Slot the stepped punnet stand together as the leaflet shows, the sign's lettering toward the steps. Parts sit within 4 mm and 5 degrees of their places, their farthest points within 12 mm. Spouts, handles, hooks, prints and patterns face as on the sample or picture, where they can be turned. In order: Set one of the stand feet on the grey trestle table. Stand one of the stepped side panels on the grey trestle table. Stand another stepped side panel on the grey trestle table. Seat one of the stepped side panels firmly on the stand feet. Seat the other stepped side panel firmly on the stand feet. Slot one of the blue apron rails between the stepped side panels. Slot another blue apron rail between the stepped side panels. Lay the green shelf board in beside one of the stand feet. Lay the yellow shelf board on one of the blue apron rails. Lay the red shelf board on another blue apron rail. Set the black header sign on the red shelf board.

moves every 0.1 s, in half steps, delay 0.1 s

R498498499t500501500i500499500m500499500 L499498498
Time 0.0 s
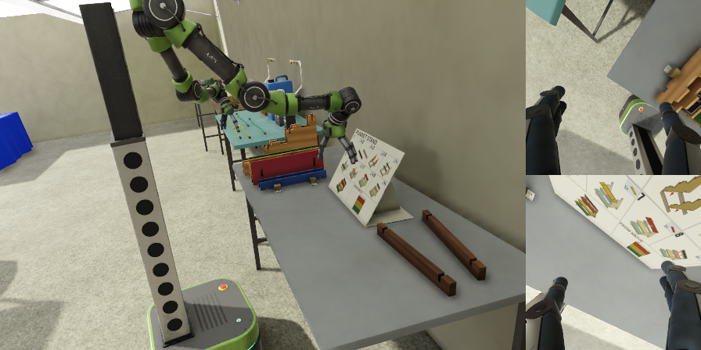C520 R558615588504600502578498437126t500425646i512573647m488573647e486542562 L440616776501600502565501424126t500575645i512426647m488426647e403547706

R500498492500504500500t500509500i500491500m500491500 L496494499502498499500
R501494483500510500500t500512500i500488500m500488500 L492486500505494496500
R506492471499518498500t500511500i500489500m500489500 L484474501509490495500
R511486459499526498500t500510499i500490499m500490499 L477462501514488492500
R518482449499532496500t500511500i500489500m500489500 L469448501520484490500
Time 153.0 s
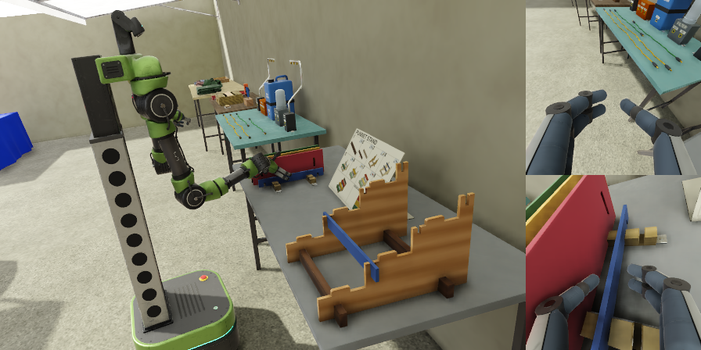C520 R510658675564561546544520412039t500471646i512528647m488528647e410636586 L369605799516557580598500480019t500518646i512482646m488483647e356635700

R520516503
R530526503
R535530504
R534528502
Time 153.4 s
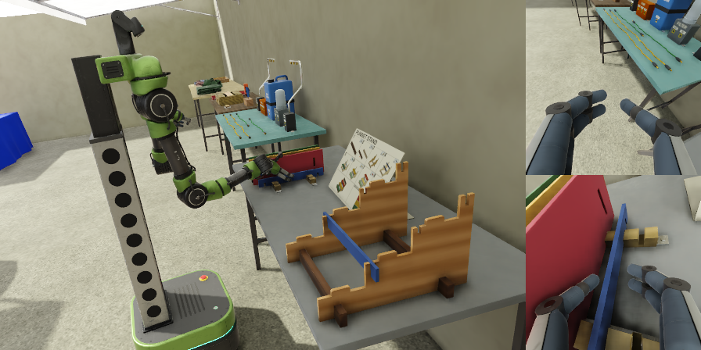C520 R515662676564561546544520412039t500471646i512528647m488528647e413635588 L369605799516557580598500480019t500518646i512482646m488483647e356635700

R528522502
R517514501
R508506500
hold
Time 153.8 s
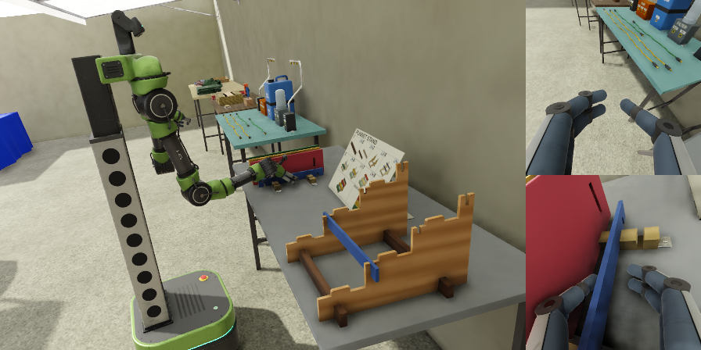C520 R518664676564561546544520412039t500471646i512528647m488528647e416634589 L369605799516557580598500480019t500518646i512482646m488483647e356635700

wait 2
Rt500511500i500488501m500489501
Ri500479494m500479494
Ri500479493m500479493
Rt500506500i500480492m500480492
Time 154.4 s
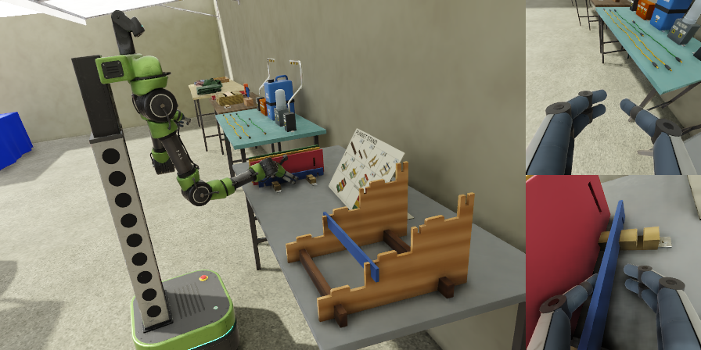C520 R518665676564561546544520412018t500479646i512514645m488515645e417634589 L369605799516557580598500480019t500518646i512482646m488483647e356635700

Rt500508499i500481490m500481490
Rt500510497i500484490m500484490
Rt500511496i500483488m500487491
Rt500514494i500483487m500483487
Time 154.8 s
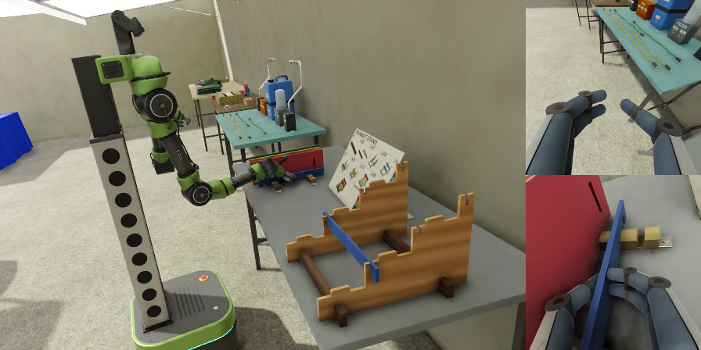C520 R518665676564561546544520412003t500479647i512499637m488499637e417634589 L369605799516557580598500480019t500518646i512482646m488483647e356635700

Rt500517492
Rt500521490i500484487m500484487
Rt500525488i500484487m500484487
Rt500529487i500484487m500484487
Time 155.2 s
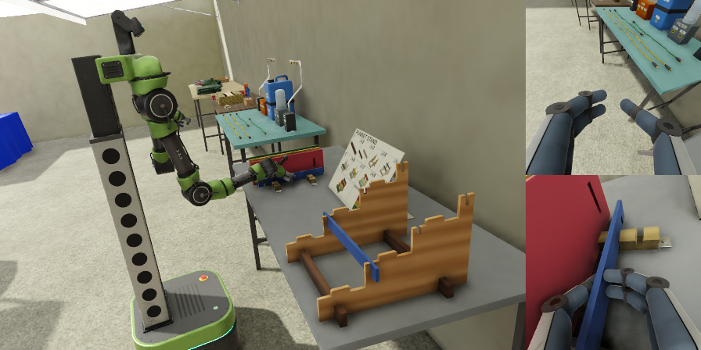C520 R518665676564561546544520412002t500477646i512496635m488496634e416634589 L369605799516557580598500480019t500518646i512482646m488483647e356635700

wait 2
R498480499
R498464501
R500452500
R500454500
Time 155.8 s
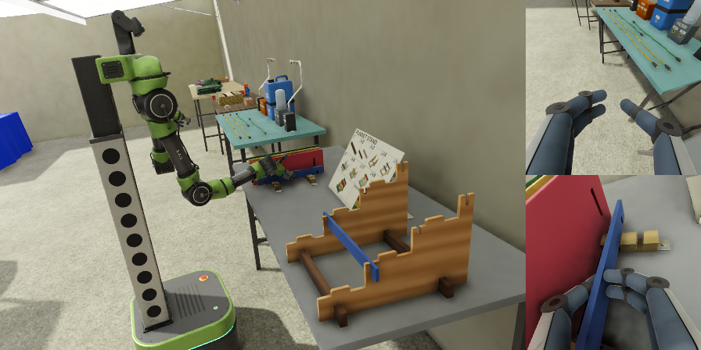C520 R518661676564561546544520412002t500477646i512496635m488496634e417634589 L369605799516557580598500480019t500518646i512482646m488483647e356635700

R499466498
hold
hold
hold
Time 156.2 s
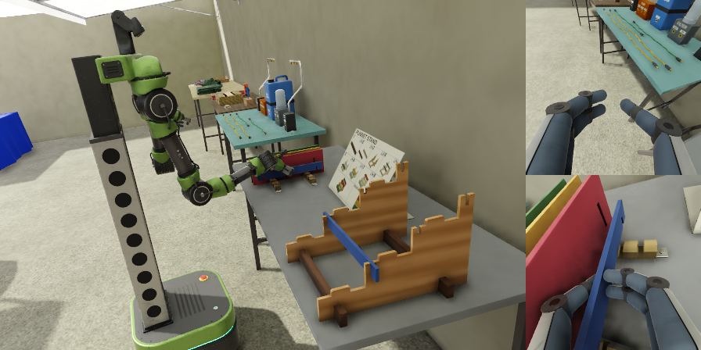C520 R518656676564561546544520412002t500477646i512496635m488496634e417634589 L369605799516557580598500480019t500518646i512482646m488483647e356635700

hold
R499482496
R501466489500502500500
R504452463500508500500
R510450434500514500500
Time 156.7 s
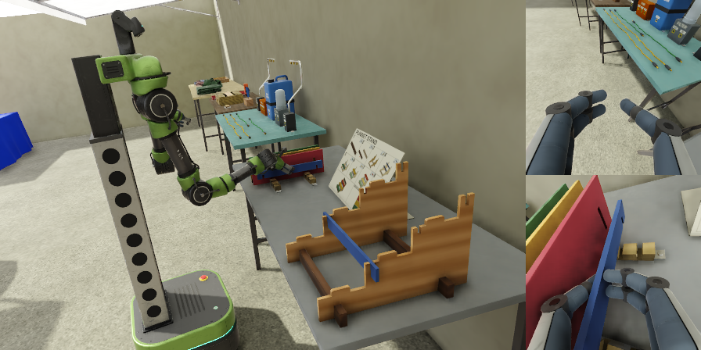C520 R518652675565562545543520412002t500477646i512496635m488496634e417634589 L369605799516557580598500480019t500518646i512482646m488483647e356635700

R514456402500520500500
R519460382498524501500
R521464368498526501500
R522462364499528498500
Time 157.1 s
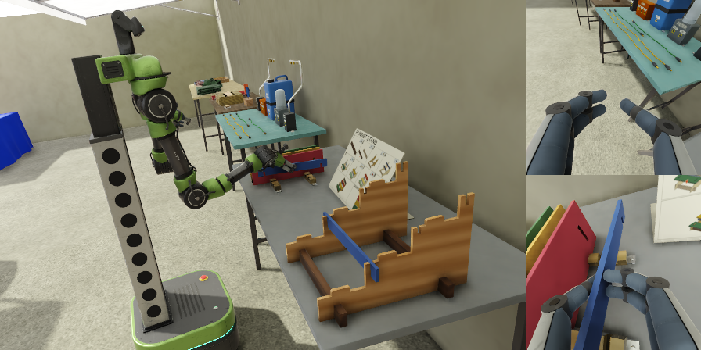C520 R521646657569562536531519407002t500477646i512496635m488496634e412635584 L369605799516557580598500480019t500518646i512482646m488483647e356635700

R521462362499528498500
R522460364501528496500
R523456366501528496500
R523454366501528496500
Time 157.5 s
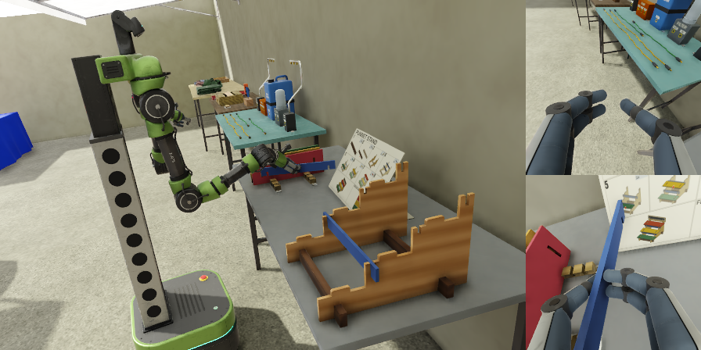C520 R525639634575561525517519403002t500477646i512496635m488496634e407636581 L369605799516557580598500480019t500518646i512482646m488483647e356635700

R521450366501528496500
R523448368500528494500
R524446370500528494500
R526446369500528494500
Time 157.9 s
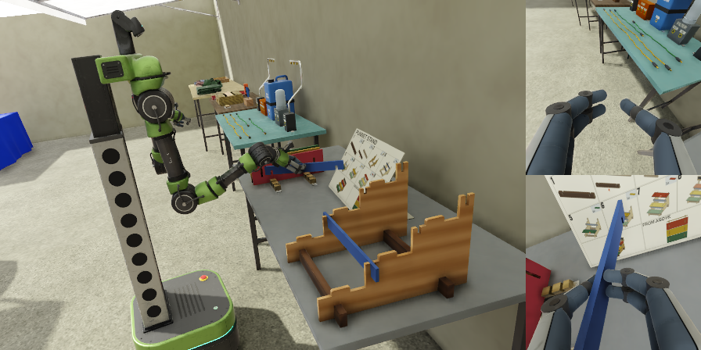C520 R529631612580558514502520402002t500477646i512496635m488496634e406636579 L369605799516557580598500480019t500518646i512482646m488483647e356635700

R526444371500528494500
R528446371500528494500
R531446372500528492500
R533446371500528492500
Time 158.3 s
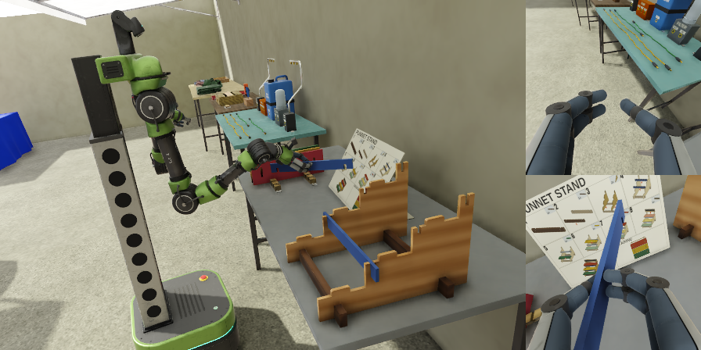C520 R535621588584555500486520403002t500477646i512496635m488496634e410636578 L369605799516557580598500480019t500518646i512482646m488483647e356635700

R534446371500528494500
R536448370501528496500
R539452371501528496500
R541454371501528498500
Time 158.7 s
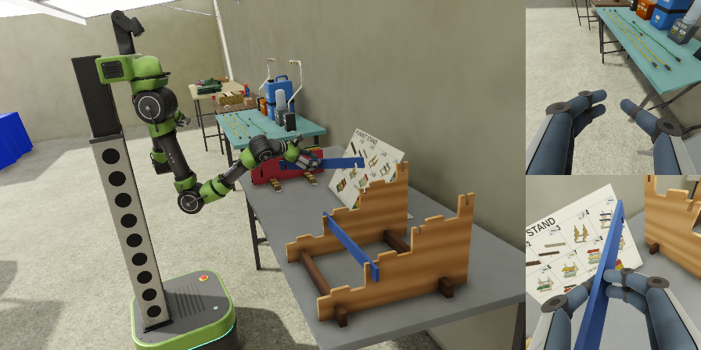C520 R541614569584553488474521406002t500477646i512496635m488496634e418634574 L369604799516557580598500480019t500518646i512482646m488483647e356635700

R543458370501528498500
R545460370502530499500
R546464369502530501500
R547466371503532503500
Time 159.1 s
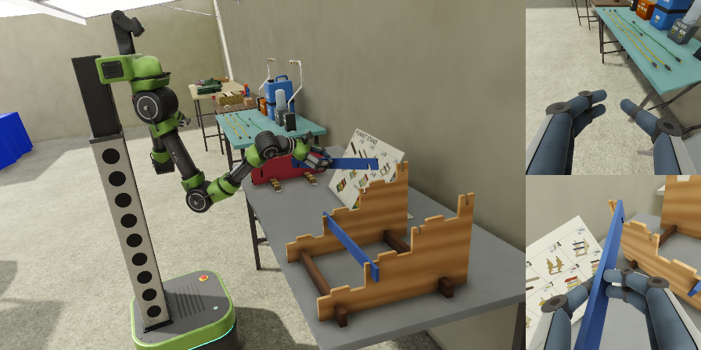C520 R548607548581553476459523412002t500477646i512496635m488496634e429631568 L369604799516557580598500480019t500518646i512482646m488483647e356635700

R548470369504532505500
R548474369504534505500
R550478368506534507500
R550480368506538507500
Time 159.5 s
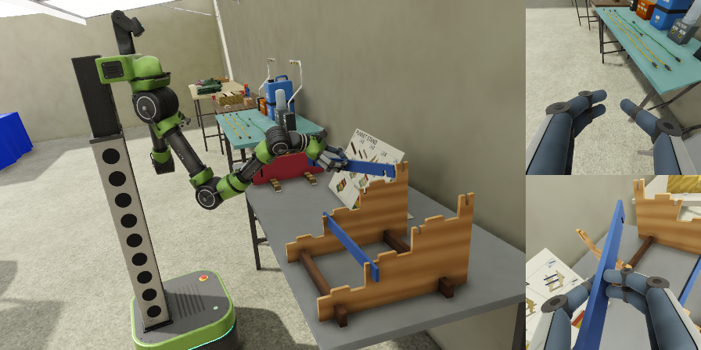C520 R557603525574556462442523422002t500477646i512496635m488496634e440625560 L369604799516557580598500480019t500518646i512482646m488483647e356635700

R551482370506540507500
R551486370506542507500
R550488372504542507500
R546490376502542508500
